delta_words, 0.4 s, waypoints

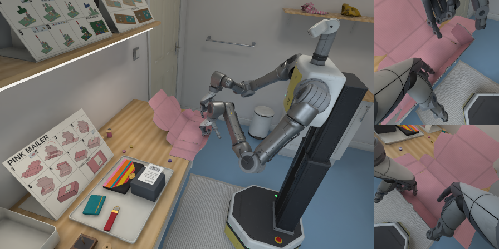R 204 734 1258, 37 91 -18, -93 37 -3, 57, tips 11 1 133, 16 101 135, 7 47 80, -11 44 71. L 209 807 1122, 41 91 -8, 73 -37 -57, 74, tips 9 10 133, 16 -114 134, 7 -47 80, -11 -44 71. Base. Camera 851, 4 55 83, 100 -7 0

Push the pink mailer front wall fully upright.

R left 1 down 1 away 1 tipaway 0 close 1t500500500i500500499m500500500r499500500 L left 40 away 14 tipaway 0 close 1t500500500i500501500m500500500r500500499 B500500500
